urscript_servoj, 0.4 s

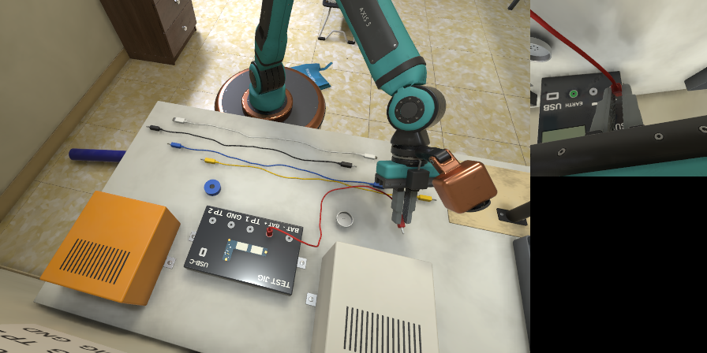R joints -39 10 102 -32 30 45, 740 467 90, 67 19 -72, -28 96 0, 11. Camera 998 235 607, -48 -13 -87, -25 97 -1
servoj([-0.6747, 0.1780, 1.7769, -0.5661, 0.5209, 0.7861])
rq_move(230)

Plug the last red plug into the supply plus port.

servoj([-0.7147, 0.2452, 1.7219, -0.9492, 0.6557, 1.3205])
rq_move(255)
